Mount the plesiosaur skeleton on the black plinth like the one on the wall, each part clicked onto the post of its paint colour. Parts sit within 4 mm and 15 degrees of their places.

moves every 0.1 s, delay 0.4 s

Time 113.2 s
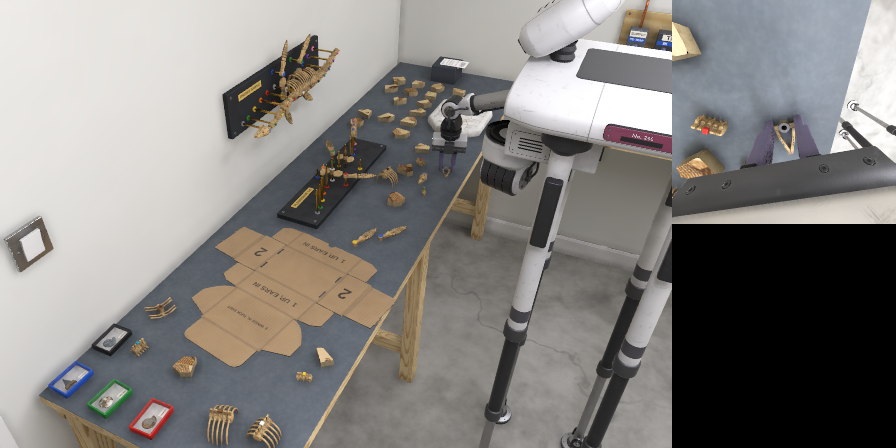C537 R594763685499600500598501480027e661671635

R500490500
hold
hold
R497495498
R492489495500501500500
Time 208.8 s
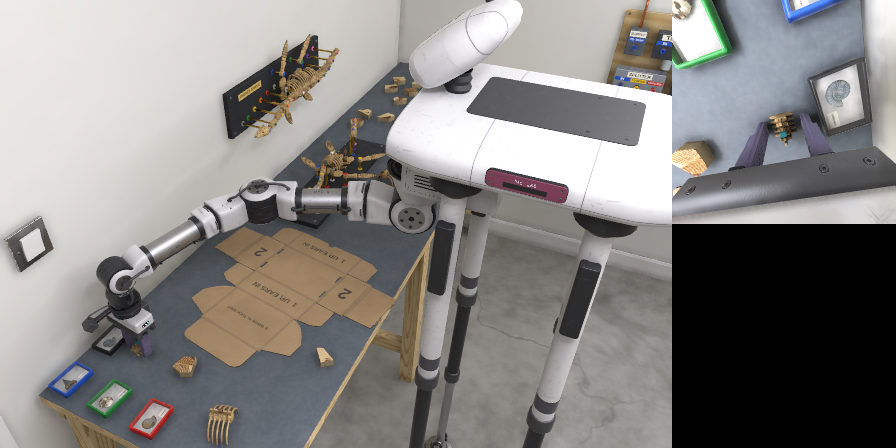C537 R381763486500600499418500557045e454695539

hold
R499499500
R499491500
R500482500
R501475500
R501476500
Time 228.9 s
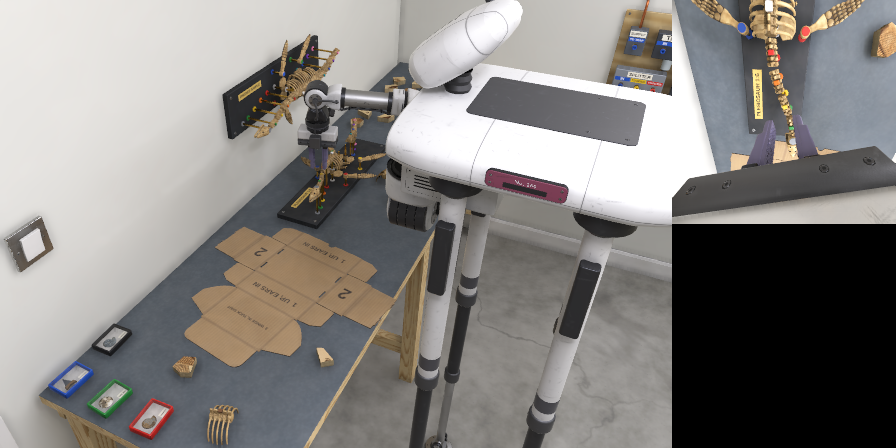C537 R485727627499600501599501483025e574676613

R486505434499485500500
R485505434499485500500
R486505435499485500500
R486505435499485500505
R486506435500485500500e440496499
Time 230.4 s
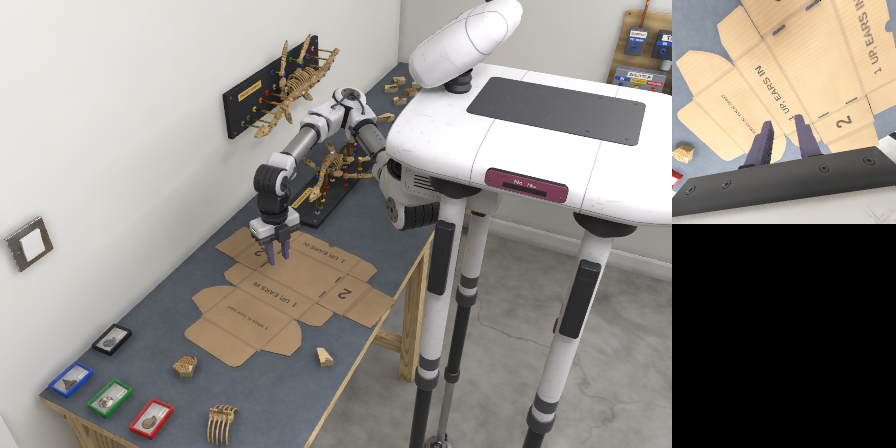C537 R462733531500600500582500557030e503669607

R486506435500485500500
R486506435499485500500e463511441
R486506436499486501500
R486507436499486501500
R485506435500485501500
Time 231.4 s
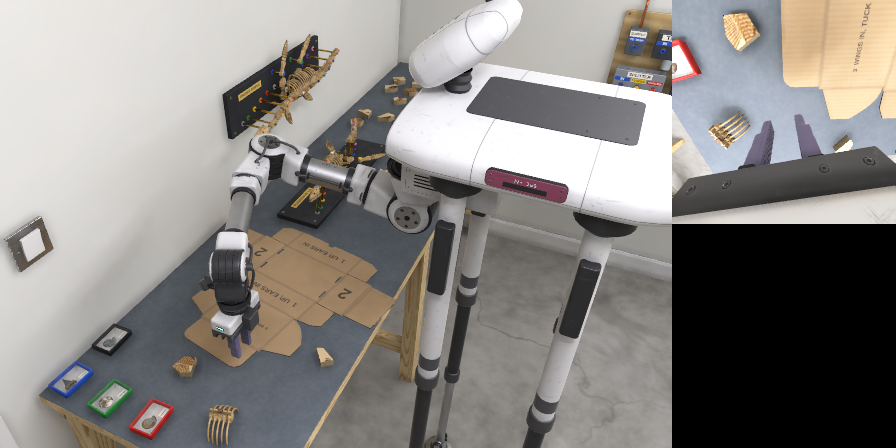C537 R447740465500600500543500590030e457674550

R494501481499495501500
hold
R499500499500500500500
hold
hold
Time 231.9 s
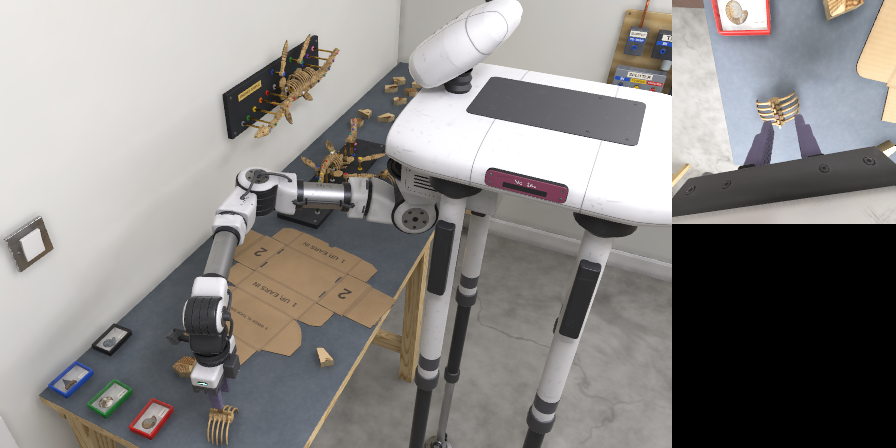C537 R440743435501600500521500598030e454679523

R499506501
R499512502
R500516502
R500517501
R500515500
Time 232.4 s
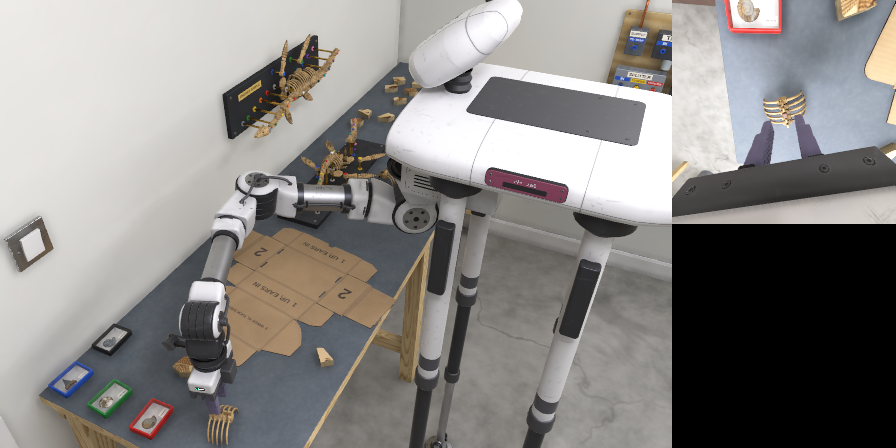C537 R439743432500600500518500598030e454679521

R500512500
R500508500
R500505500
R500502500
R500501500
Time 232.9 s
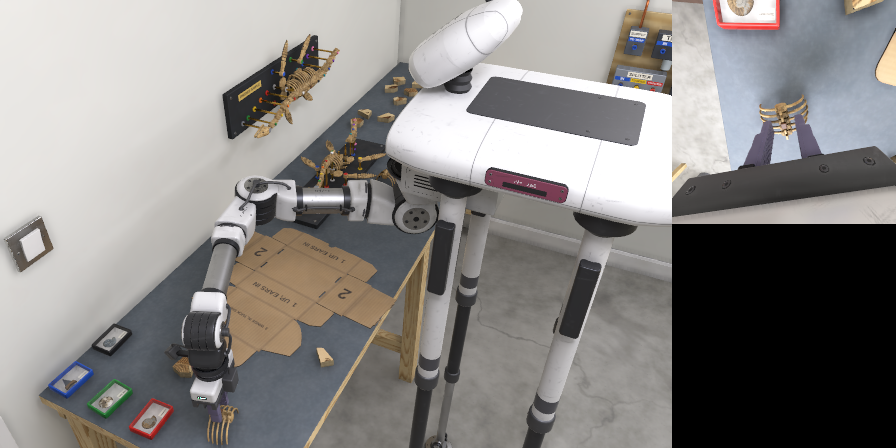C537 R439750433500600500518500598030e454682521

R500500500500500500470
hold
hold
hold
hold
hold
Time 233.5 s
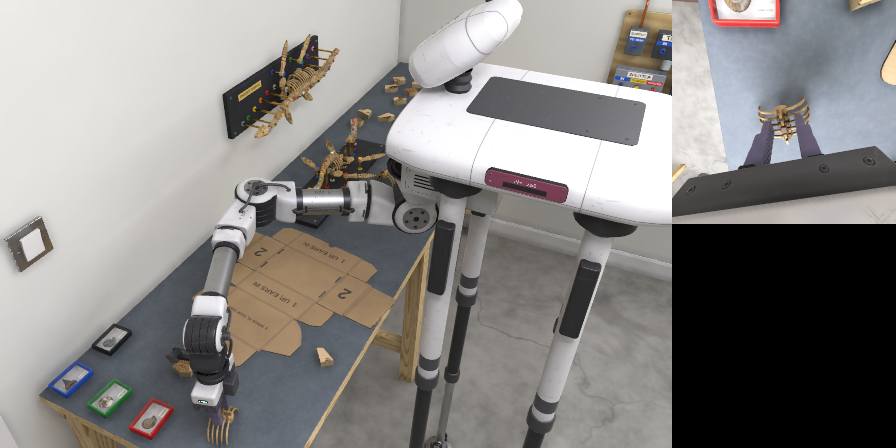C537 R439752433500600500518500598030e454684521

R500499501
R500490501
R500481500
R500476499
R500477500
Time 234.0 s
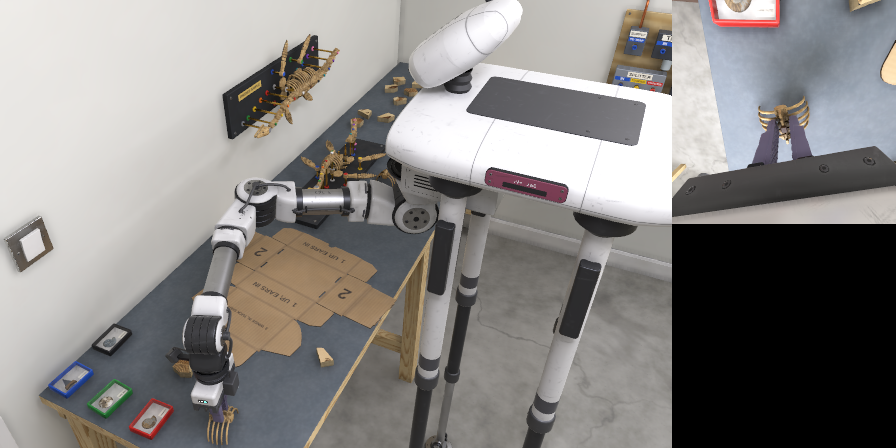C537 R439752433500600500518500598016e454684521

R500485500
hold
hold
R500500500
R500499501
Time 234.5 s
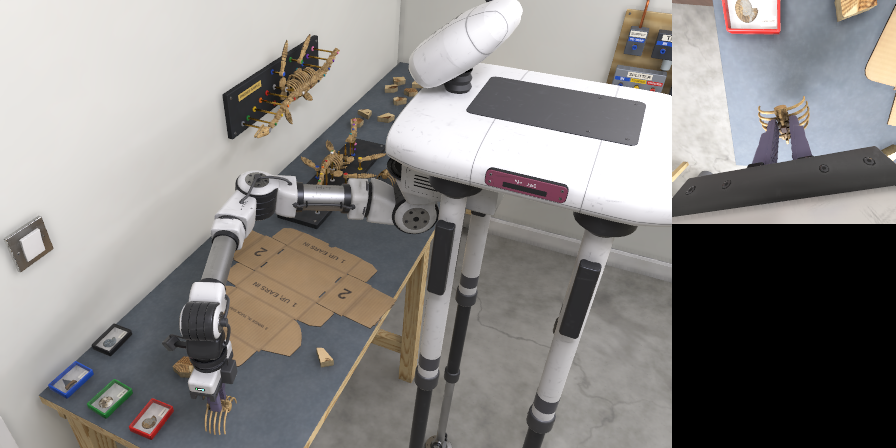C537 R439743433500600499518500598016e454679522

R500494505500499500500
R501490513500497500500
R504488530500492500500
R507489548500487500500e500495549
R509490561500484500500e503498560
R510491566500483499500e508498564
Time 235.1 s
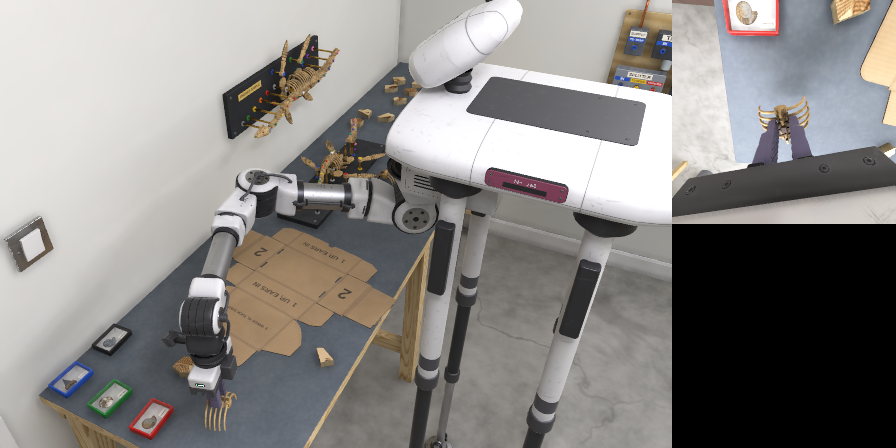C537 R439741434500600499517500599016e454678522

R511493568501483499500
R512493568501483499500
R513493568500483499500
R513493568500484499500
R513494568501485500500
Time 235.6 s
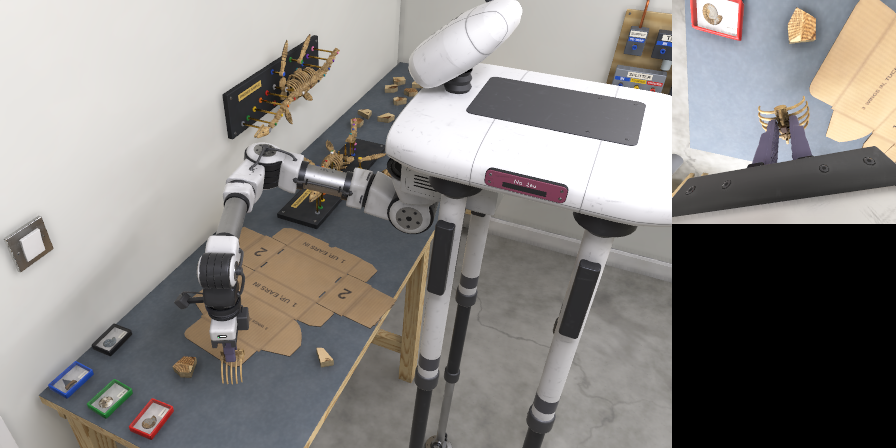C537 R443736457500600499496501600016e456675547

R513494567501485500500e540506561
R514494567500485499500e545509557
R514494568500486499500e552510556
R514494568501487500500e556508550
R514494567501487500500e560512546
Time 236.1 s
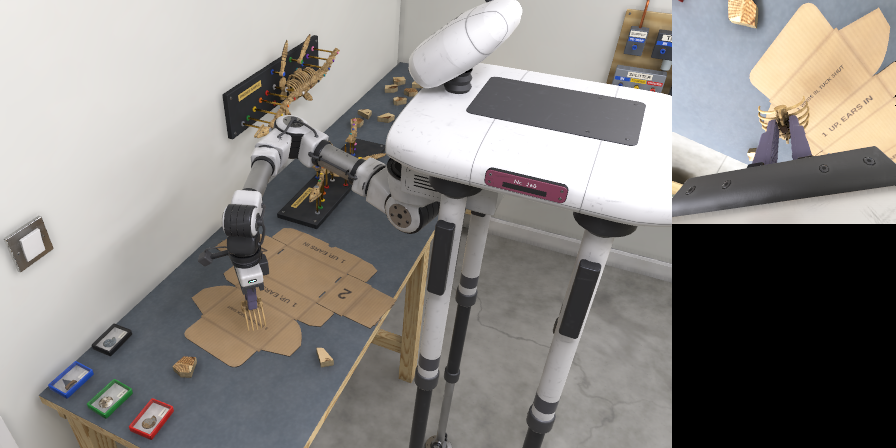C537 R450732495499600500465500594016e470674580

R514494567501488499500
R515494568500488499500
R515494568500489500500e570507527
R515495567500490500500e572497520
R516495567501490500500e567498512
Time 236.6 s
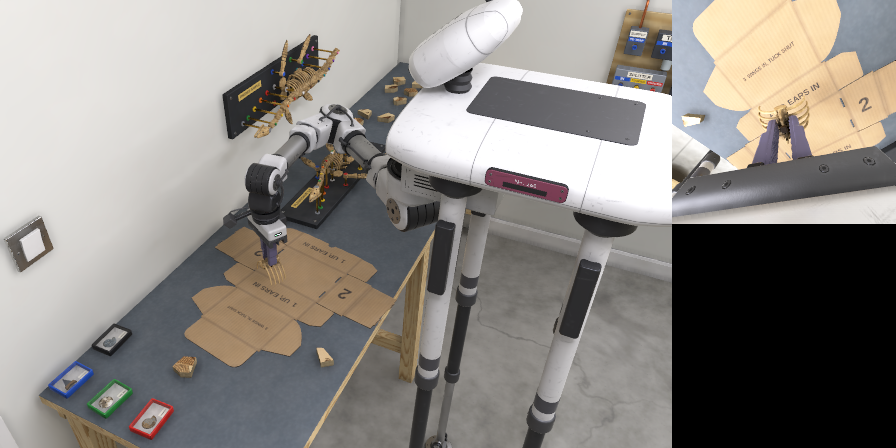C537 R458729529499600499444500583016e498679607

R516495567501490499500e565495507
R516494567500491500500e562493501
R516494566500491500500
R517495566501492500500e550492494
R517495566501492500500e544490492
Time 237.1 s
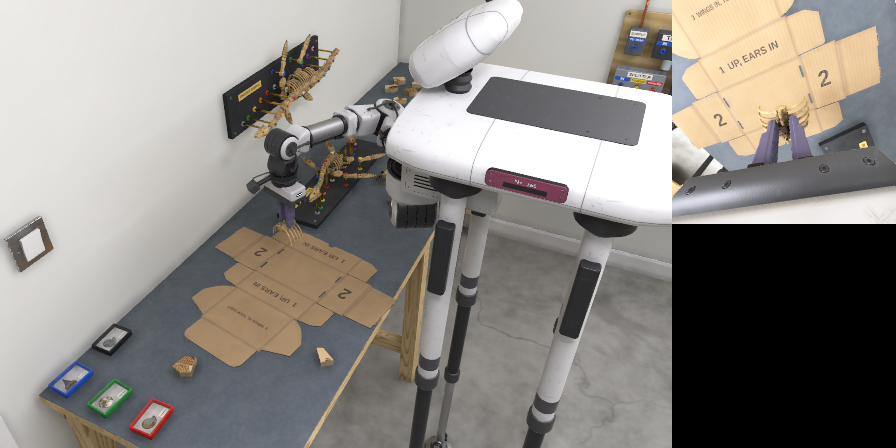C537 R467727564499600499429500571016e534682619

R517495567501493500500
R518495566500493500500
R518496566500494499500e526493492
R518496566501494500500e520488492
R518495566501495500500e514491494
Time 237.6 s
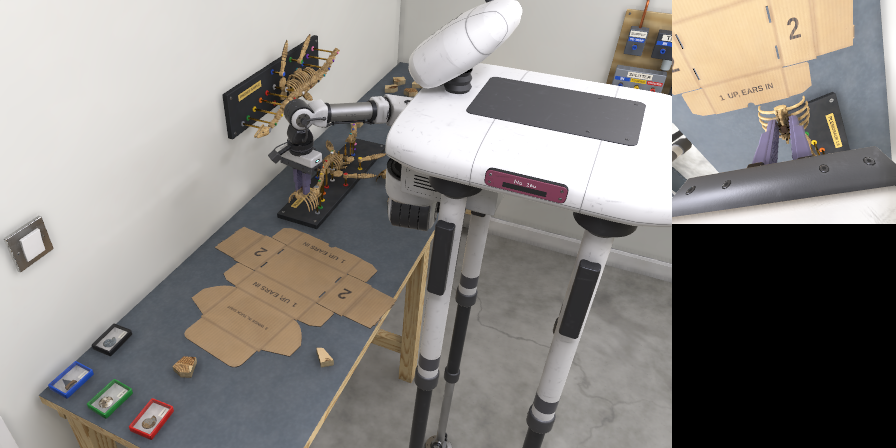C537 R476724598499600499420500559016e562679617

R519496566501495500500e507502498
R519498566501496500500e502504500
R519499566501497500500
R519500565501497500500
R519502564501497500500
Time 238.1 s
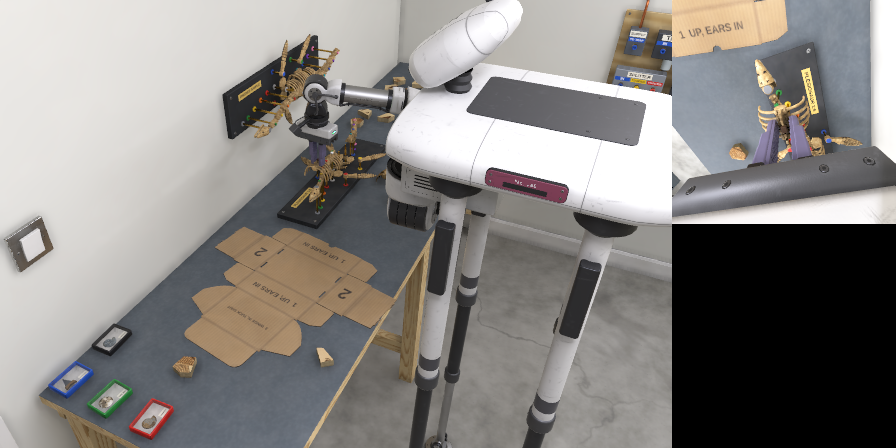C537 R487721631499600499414500551016e574677613

R517508556
R514514545
R508518527501499499500
R503519512
R499513502
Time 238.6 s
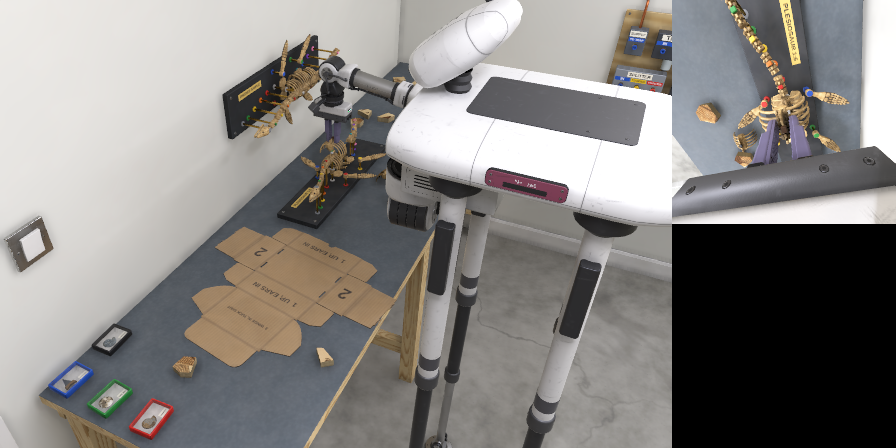C537 R497721661499600499412499547016e573679614

R498505500
hold
hold
R499509500
R500516500
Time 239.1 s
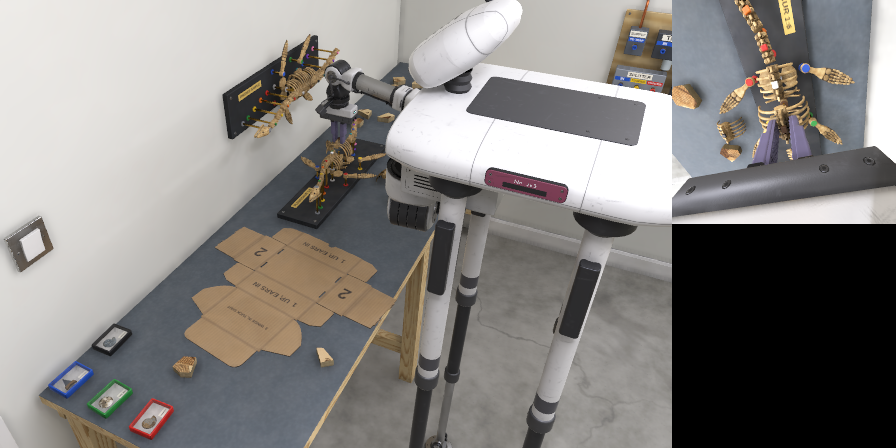C537 R502729674500600500411499546016e570682616

R500517499499500500500
R500511500
R500505500
hold
hold
hold
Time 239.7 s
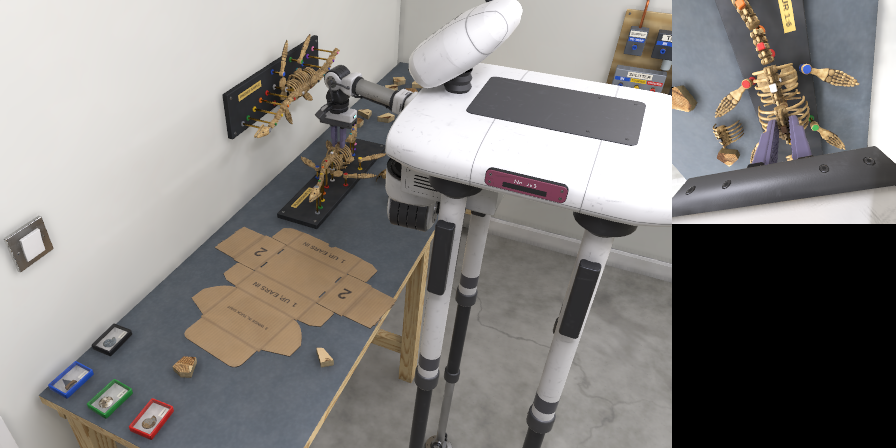C537 R501734674500600500411500546016e570685616

R500505500
R500510500
R500514500
R500519500
R500521500
R500519500
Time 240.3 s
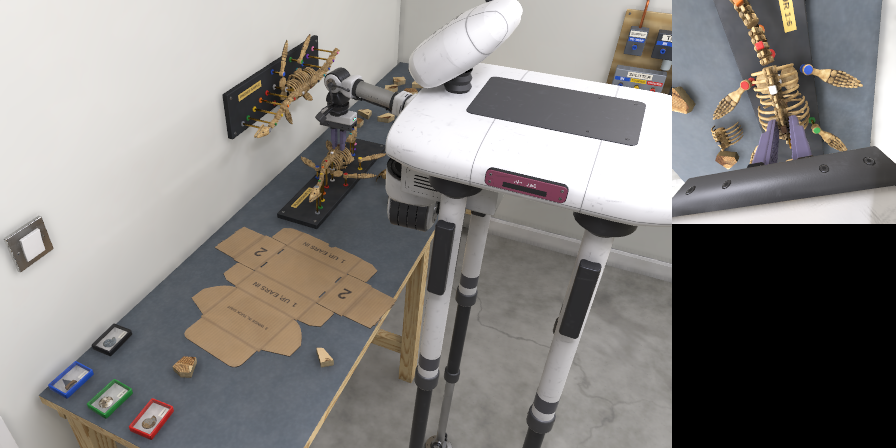C537 R501735674499600500411500546016e570686616

R500513500
R500506500
R500502500
R500500500
hold
